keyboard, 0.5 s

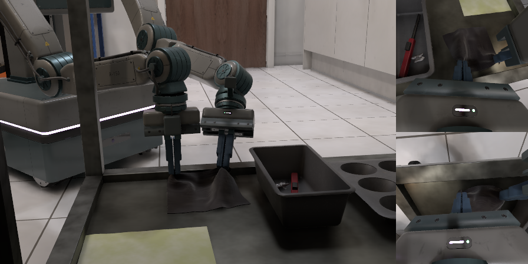R -58 314 843, 1 100 -7, 99 -1 11, 2. L 43 312 854, -16 73 -67, -98 -3 20, 2. Camera 354, -1 27 96, 100 3 0

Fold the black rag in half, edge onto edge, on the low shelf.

R> r1 L> r1 w1 z2
